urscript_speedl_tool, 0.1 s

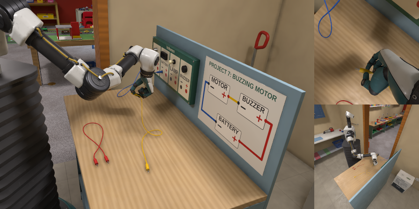R -87 532 1132, -66 74 -10, 62 62 48, 1, tips 17 35 106, 19 57 108, 7 45 64, -10 43 56, -22 41 51. Base. Camera 1464, 2 45 89, 100 -5 0

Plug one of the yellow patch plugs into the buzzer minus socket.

speedl(in_tool([-0.030, 0.028, -0.080, -0.37, 0.48, 1.18]), a=5)
rq_move(255)
set_thumb([0.004, 0.011, -0.005])
set_index([0.003, -0.010, -0.006])
set_middle([0.000, 0.000, 0.000])
set_ring([0.000, 0.000, 0.000])
set_little([0.000, 0.000, 0.000])
set_base([0.000, 0.000, 0.00])
